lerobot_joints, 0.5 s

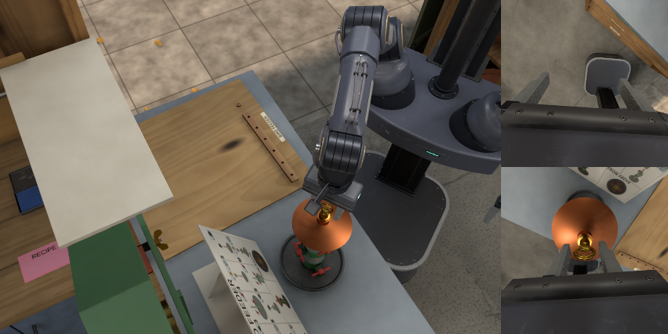R joints -22 50 -8 48 -13 87 16, 601 -90 317, 0 0 -100, 4 -100 0, 44. L joints -8 12 -9 98 -19 70 5, 424 282 301, 0 0 -100, 0 -100 0, 110. Torso joints 585. Base. Camera 1114 30 1306, -45 -27 -85, -53 85 0
{"right_j1.pos": -21.6, "right_j2.pos": 49.9, "right_j3.pos": -7.6, "right_j4.pos": 48.4, "right_j5.pos": -13.3, "right_j6.pos": 87.5, "right_j7.pos": 15.6, "right_grip.pos": 40, "left_j1.pos": -7.5, "left_j2.pos": 11.7, "left_j3.pos": -9.4, "left_j4.pos": 98.4, "left_j5.pos": -19.3, "left_j6.pos": 70.4, "left_j7.pos": 4.9, "left_grip.pos": 100, "t1.pos": 585.0, "forward.pos": 0.0, "left.pos": 0.0, "turn_left.pos": 0.0}

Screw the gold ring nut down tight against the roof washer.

{"right_j1.pos": -17.2, "right_j2.pos": 50.1, "right_j3.pos": 3.4, "right_j4.pos": 48.0, "right_j5.pos": -21.6, "right_j6.pos": 89.1, "right_j7.pos": -43.2, "right_grip.pos": 0, "left_j1.pos": -7.5, "left_j2.pos": 11.8, "left_j3.pos": -9.4, "left_j4.pos": 98.4, "left_j5.pos": -19.3, "left_j6.pos": 70.4, "left_j7.pos": 4.9, "left_grip.pos": 100, "t1.pos": 585.0, "forward.pos": 0.0, "left.pos": 0.0, "turn_left.pos": 0.0}
